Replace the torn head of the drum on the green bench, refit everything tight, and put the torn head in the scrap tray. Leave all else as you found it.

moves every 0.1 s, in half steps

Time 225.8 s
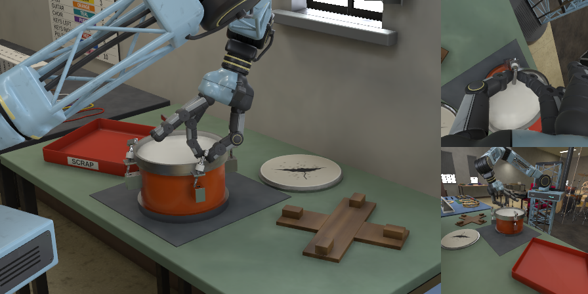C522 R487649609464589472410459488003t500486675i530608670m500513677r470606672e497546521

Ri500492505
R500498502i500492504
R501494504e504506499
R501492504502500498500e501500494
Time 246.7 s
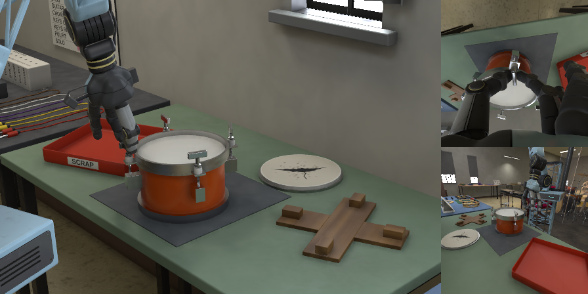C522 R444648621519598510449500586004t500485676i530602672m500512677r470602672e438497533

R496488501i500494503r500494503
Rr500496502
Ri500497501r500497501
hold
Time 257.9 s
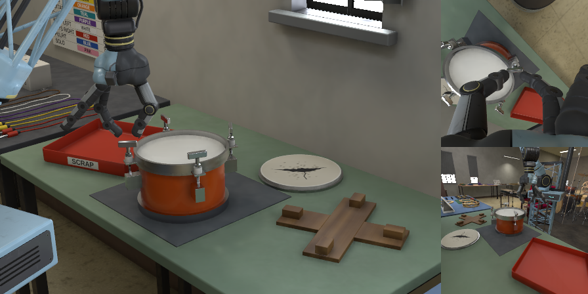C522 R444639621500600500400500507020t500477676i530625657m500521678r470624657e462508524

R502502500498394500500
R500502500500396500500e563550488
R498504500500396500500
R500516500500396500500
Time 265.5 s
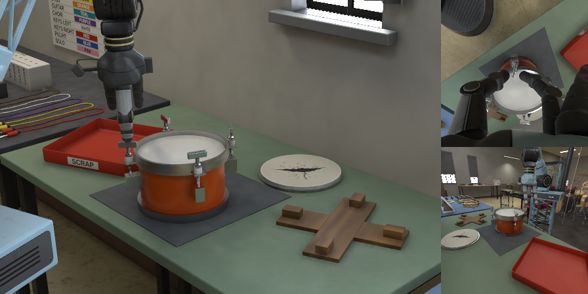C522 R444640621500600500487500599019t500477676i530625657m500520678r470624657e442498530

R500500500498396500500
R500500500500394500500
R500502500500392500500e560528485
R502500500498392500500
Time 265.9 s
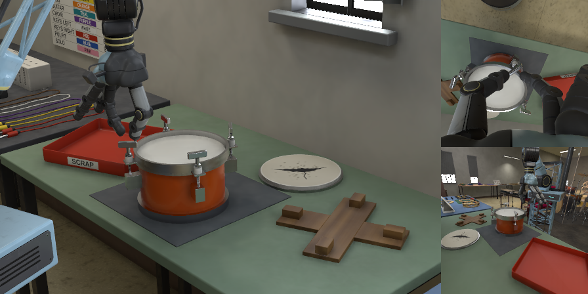C522 R444640621500600500418500557020t500477676i530625657m500521678r470624657e452502527

R500500500498394500500
R500500500500394500500
R500502500500394500500e566544484
R502502500500394500500
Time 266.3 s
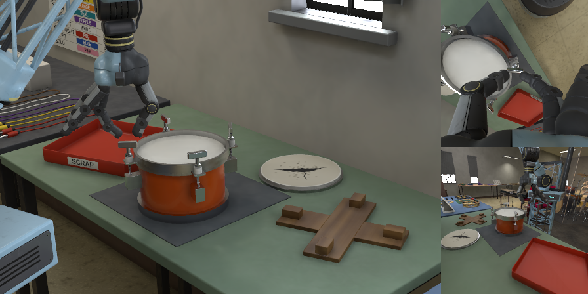C522 R444640621500600500401500486020t500477676i530625657m500521678r470624657e465509524

R500502502498396500500
R498502500498398500500
R500516500500396500500e565560498
R500530500500402500500e565566502
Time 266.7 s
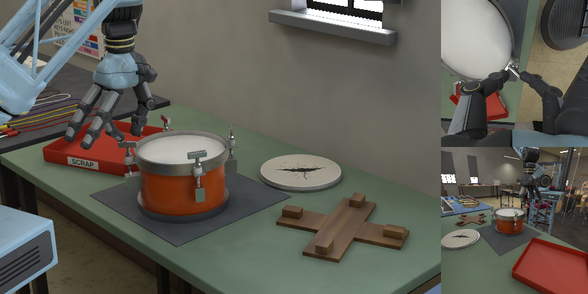C522 R445642621500600500436500424020t500477676i530625657m500521678r470624657e477520522

R500526500500434500500e543546504
hold
hold
hold
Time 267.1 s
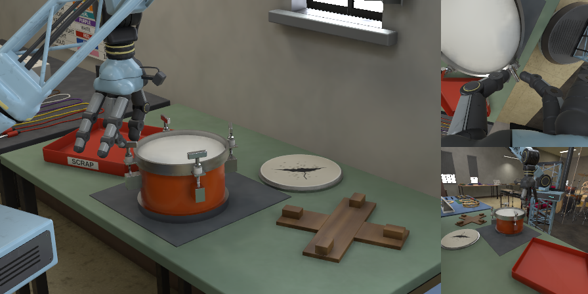C522 R444644621500600500452500412020t500477676i530625657m500521678r470624657e483526523

hold
R500510500500538500500
R500520500500574500500
R498516500500598500500
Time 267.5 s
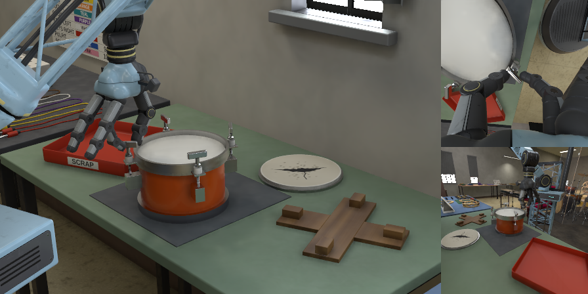C522 R445647621500600500427500432020t500477676i530625657m500521678r470624657e479523524

R498506500500602500500e449456511
R500500498502604500500
R500500498502602500500
R500498500500602500500t500499500
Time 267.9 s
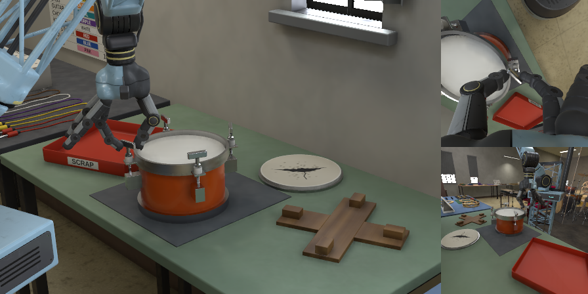C522 R444647621500600500401500489020t500477676i530625657m500521678r470624657e468513527

R500498500500602500500e448464514
R500500500500604500500
R500500498500606500500
R500498500500608500500t500501500
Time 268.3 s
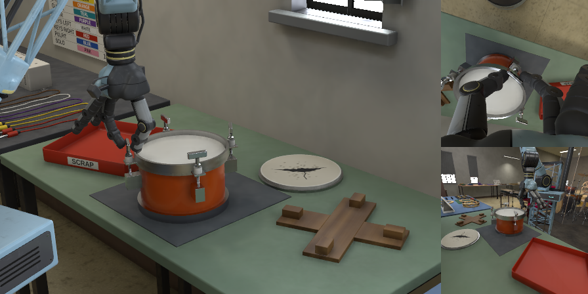C522 R444647621500600499424500565022t500476676i530625657m500521678r470624657e457506530

R500500500500608500500
R500500500502608500500e452476513
R500500500502606500500m500499501
R502498500500604500500
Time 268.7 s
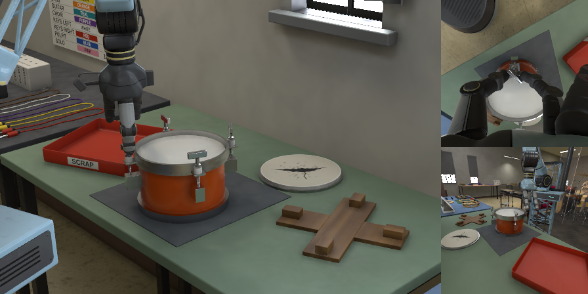C522 R444647621500600500488500599021t500477676i530625657m500522678r470624657e446501534

R500500500500602500500m500498500
R500500500500604500500
R500500498500604500500
R500498500500604500500e463490511
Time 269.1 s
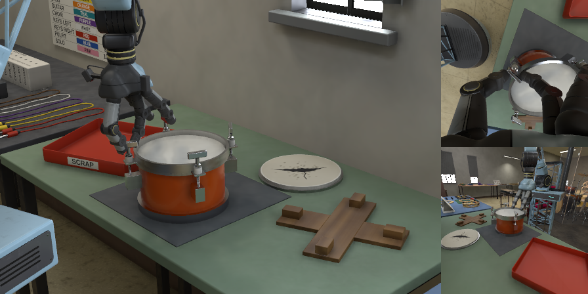C522 R445647621500600500557501582020t500477676i530625657m500521679r470624657e437498537

R500494500
R500482500500486500500m500498499
R500472500500426500500
R500468500500402500500
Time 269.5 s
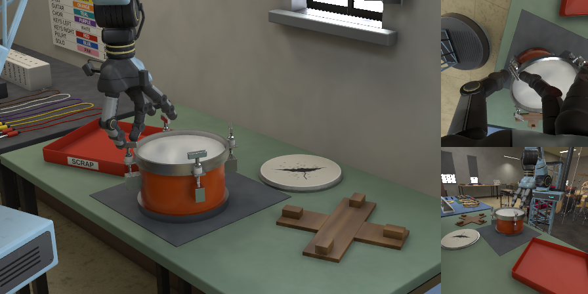C522 R444643621500600500546500589019t500477676i530625657m500520678r470624657e435497535

R502472500500400500500m500501500e529500470
R500480500500400500500e536506475
R502492500500400500500e543512482
R500500500500398500500e546516485
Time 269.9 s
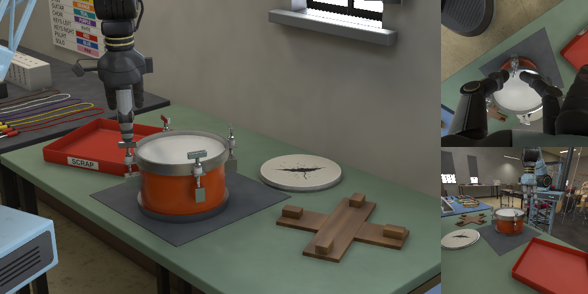C522 R445640621500600500487500599020t500477676i530625657m500520678r470624657e442498530

R500502500500394500500
R500500500500392500500
R500500500498394500500
R500500500498394500500e560532485
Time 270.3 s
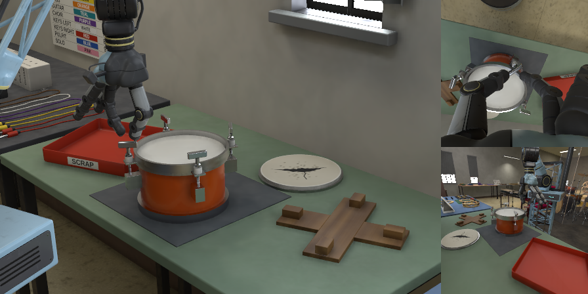C522 R444640621500600500423500564020t500477676i530625657m500521678r470624657e452502528

R500500500500394500500
R502500500500394500500
R500500500500394500500e565542486
R500502502500394500500
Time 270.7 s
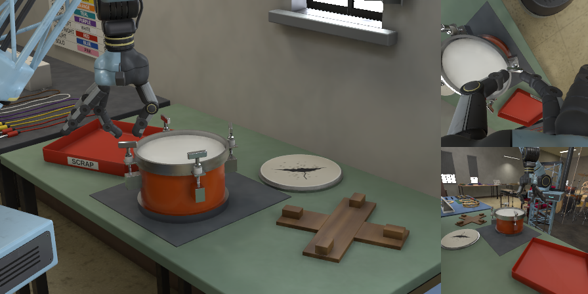C522 R444640621500600500401500486020t500477676i530625657m500521678r470624657e464509524

R502502500500396500500
R500504498498396500500
R498518500498396500500e565558498
R500532500500408500500e562562505
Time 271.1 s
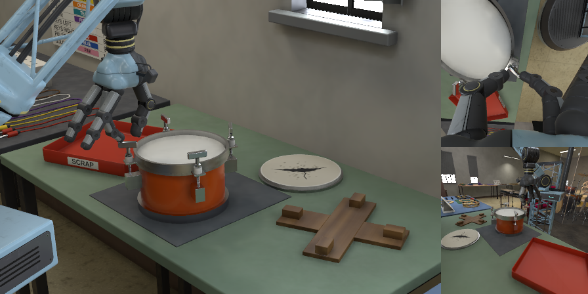C522 R445641621500600500429500430020t500477676i530625657m500521678r470624657e477520522

R500536500500472500500e527530511
R500528500500544500500e485490517
R496516501500590500500e454460517
R498506500500604500500e446452514
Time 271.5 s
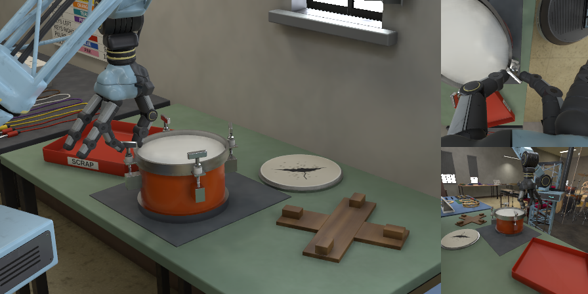C522 R444647621500600500416499446020t500477676i530625657m500521678r470624657e477521525

R502500498500606500500
R500498500500604500500
R500498498500604500500e443458513
R500498500500604500500
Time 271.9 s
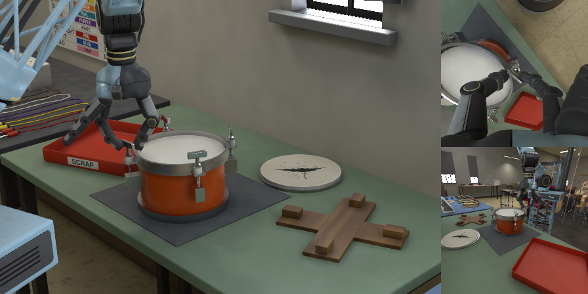C522 R445647621500600500400500507021t500477676i530625657m500521678r470624657e465511528

R500500500500604500500
R500500500500604500500e442468515
R500500500500606498500m500499500
R500498500500608500500e446474516
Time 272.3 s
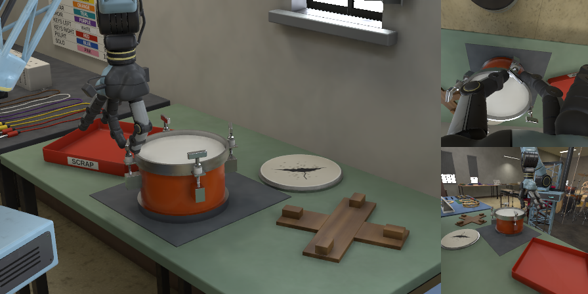C522 R445647621500600500430500572021t500477676i530625657m500522678r470624657e453505532

R500498500500608500500
R502500500502606500500m500498500
R500500500500604500500e454482515
R498500500500604500500
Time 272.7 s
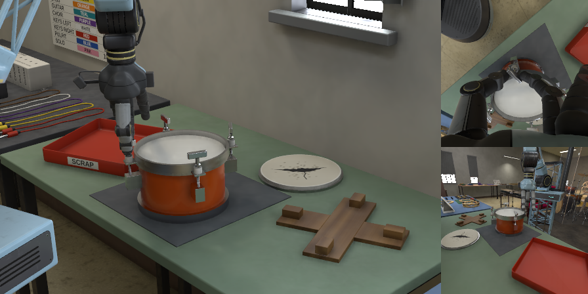C522 R444647621500600500506500600020t500477676i530625657m500521678r470624657e443500535

R500500498500604500500
R500500498500602498500e460486514
R500498498500602500500
R502494500
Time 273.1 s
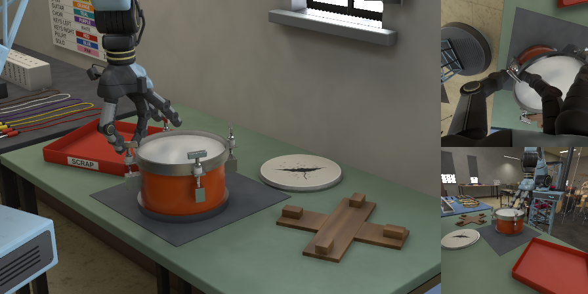C522 R444647621500600500564500577020t500477676i530625657m500521679r470624657e435498538

R500482500500488500500
R500472500500426498500m500499499
R500468500500404500500
R500470500500400500500m500501500e529502470
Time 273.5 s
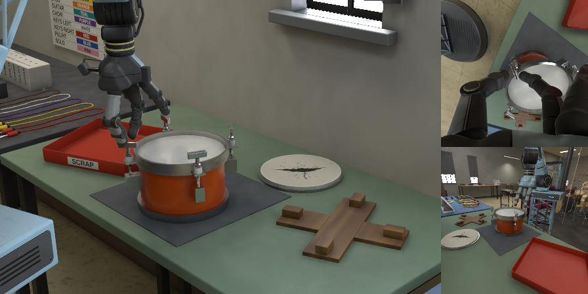C522 R444642621500600500538500592019t500477676i530625657m500520678r470624657e436497534

R500480500500400500500e538508475
R502492500500398500500
R502500500498398500500
R500502500498396500500
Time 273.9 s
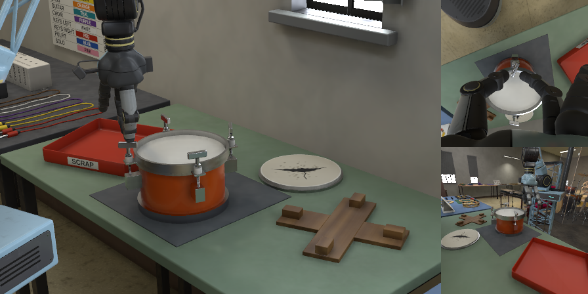C522 R445640621500600500461500592020t500477676i530625657m500521678r470624657e444499530

R500500500500394500500e554524486
R500500500500392500500
R502500500500392500500
R500502500500394500500
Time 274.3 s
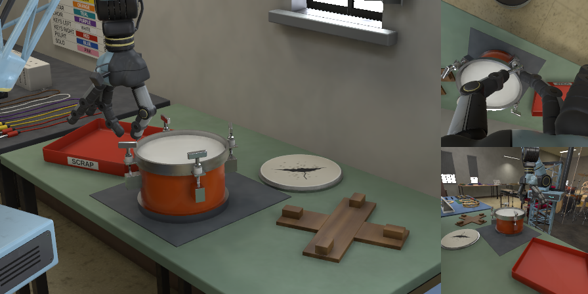C522 R444640621500600500408500540020t500477676i530625657m500521678r470624657e454503527

R500502500500394500500e564538484
R500500500500394500500
R502500500498394500500
R500500500498396500500
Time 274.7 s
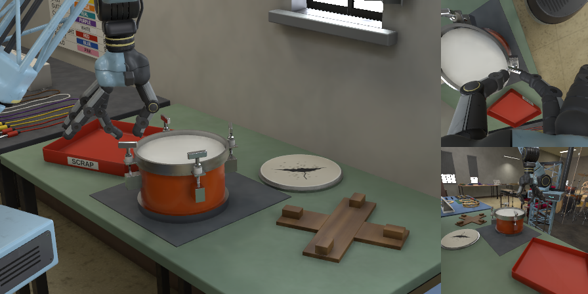C522 R445640621500600500405500468020t500477676i530625657m500521678r470624657e467511524

R500504500500398500500e563552490
R500518500500396500500
R500530500500402500500
R500526502500436500500
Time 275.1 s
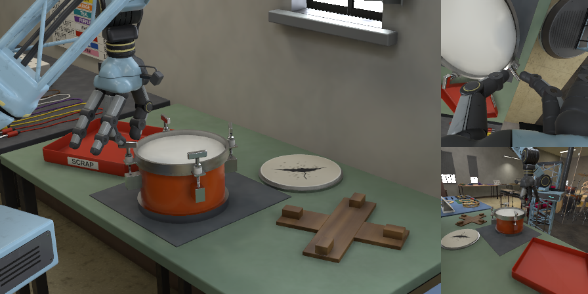C522 R445644621500600500448500415020t500477676i530625657m500521678r470624657e479522523

R500510500500474500500
R500500498
hold
hold
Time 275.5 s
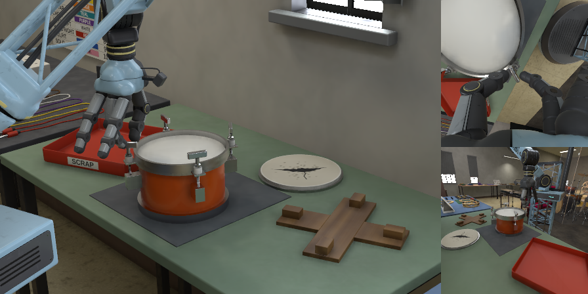C522 R445644621500600500452500412020t500477676i530625657m500521678r470624657e481524523

R500510500500538500500e485488507
R500518500500574500500e468474514
R498516500500598500500e454460517
R498506498500602500500e448454516
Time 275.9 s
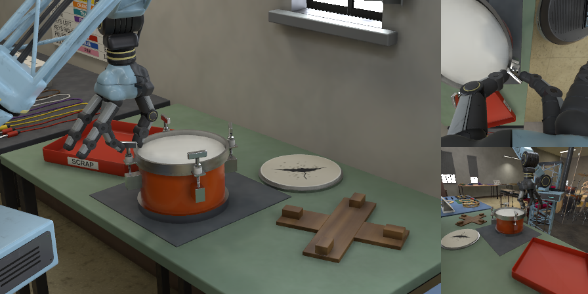C522 R445647621500600500416500446020t500477676i530625657m500521678r470624657e476520525

R500500498500604500500
R500500500500602500500
R500500500500602500500
R500498500500604500500e443464513
